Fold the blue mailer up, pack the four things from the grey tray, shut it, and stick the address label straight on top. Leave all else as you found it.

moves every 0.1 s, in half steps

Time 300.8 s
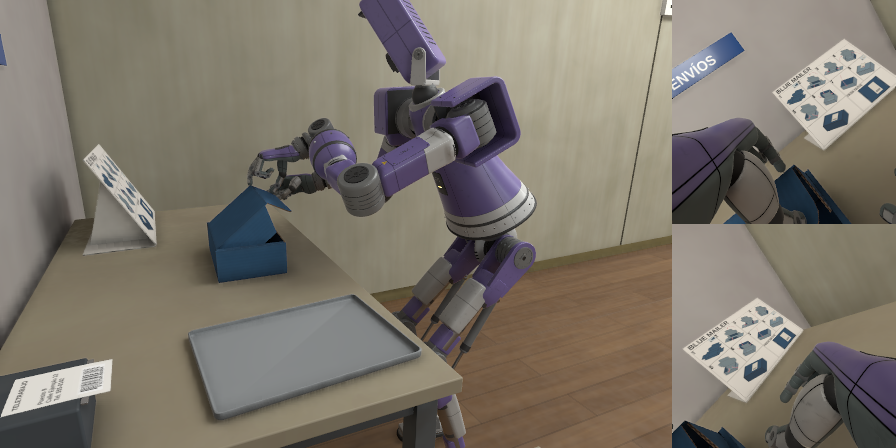C517 R449579581432537436431500573018t515524624i515570626m507544574r490540566e536590652 L446566556460591493590541514032t515485624i515421625m506457574r490460566e512557495

R497502499500498500500t500497500i500502500
R483504501502486499500t500492500i500508500
R466504503505470497500t500487500i500513500
R458504505505462497500t500484500i500516500e456436570
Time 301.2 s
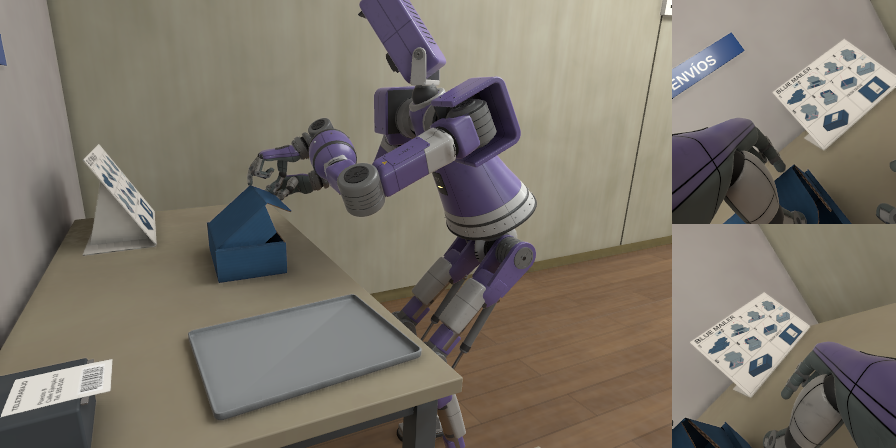C517 R446580581439538430424499565029t515517624i515578626m507544575r490540566e533586658 L446566556460591493590541514032t515486624i515421625m506457574r490460566e512557495

R454504502505460497500t500482500i500517500e451428565
R454506502505462497500t500482500i500517500e452428554
R453506500505462497500t500484499i500514499
R453508500505460497500t500489498i501510497
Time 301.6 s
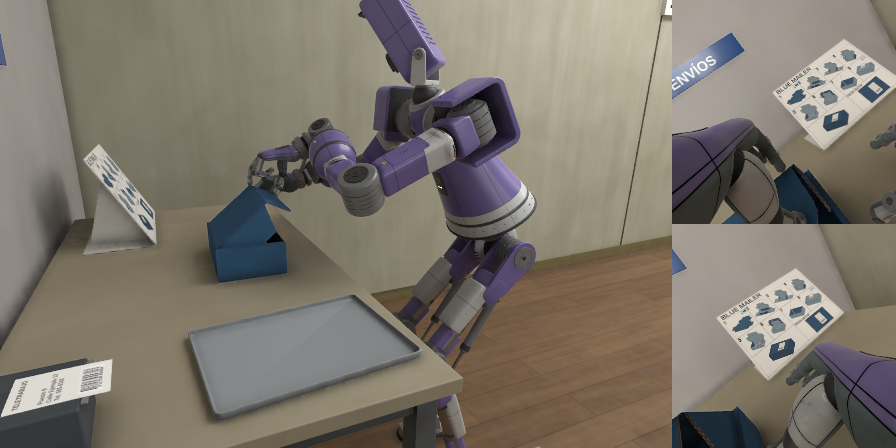C517 R437582581461542418409499542063t515494625i515600625m507544575r490540566e523572669 L446566556460591493590541514032t515486624i515421625m506457574r490460566e512557495

R453506498505460497500
R453506498505460496500i500503499
R454506497505462497500
R463504497506470499500
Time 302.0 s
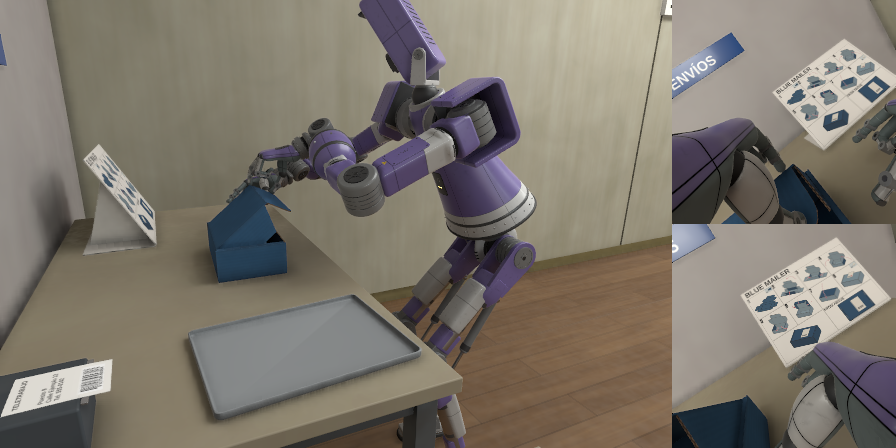C517 R429583579486545412401500516071t515488623i515606624m507544575r490540566e511556672 L446566556460591493590541514032t515486624i515421625m506457574r490460566e512557495

R473504495506476499500 Lt499500500
R485506487505478497500
R480504496507482501500e456440486
R476508500508486503500e470472483
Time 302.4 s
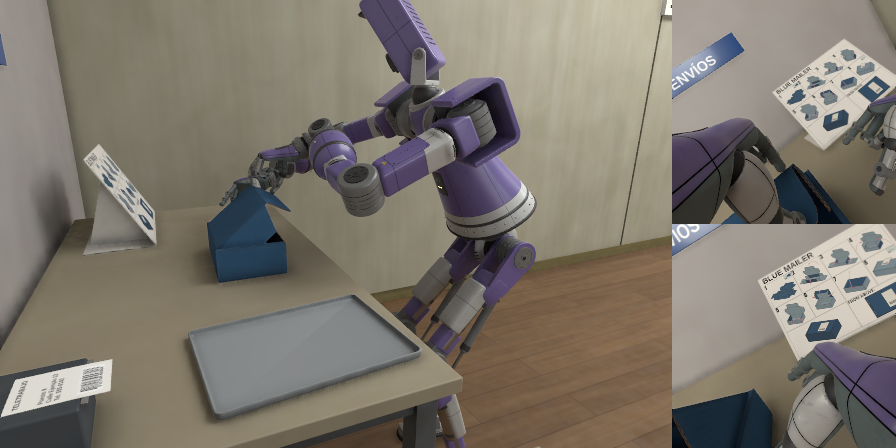C517 R425584578500549413400499500071t515488623i515605624m507544575r490540566e501543670 L446566556460591493590541514032t515486624i515421625m506457574r490460566e512557495

R480508494508486503500e482508480 Lt500500501
R486506485507482501500e487526477
R486506485505480502500e488532475
R480510481508474503500
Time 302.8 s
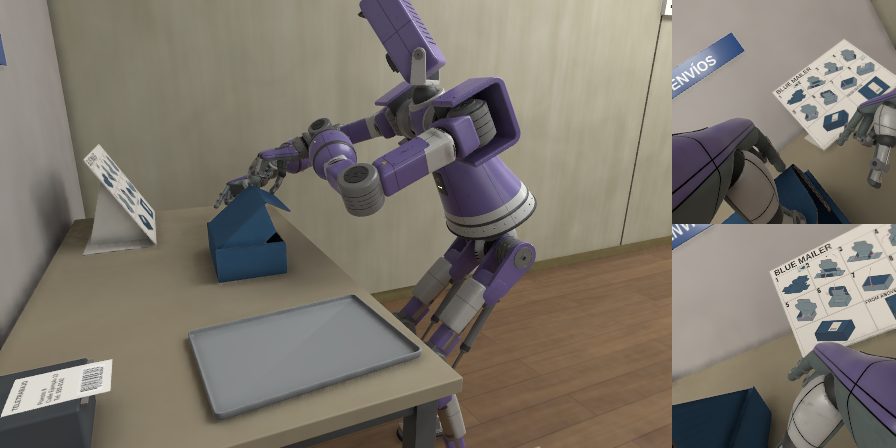C517 R421585576509553416401498488071t515488623i515605624m507544575r490540566e498546666 L446566556460591493590541514032t515485625i515421625m506457574r490460566e512557495

R475514474512468506500 Lt500500499
R472514469513464505500
R470514470513464505500
R470512470514464507500
